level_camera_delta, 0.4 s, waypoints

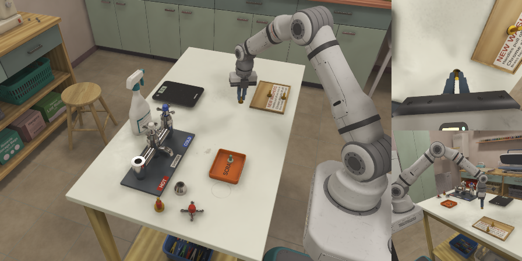R 191 821 1153, 0 100 1, 100 0 7, 9. Base. Camera 900, -1 66 75, 100 1 0

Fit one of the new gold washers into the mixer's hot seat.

R407482383499476500497 B500500500
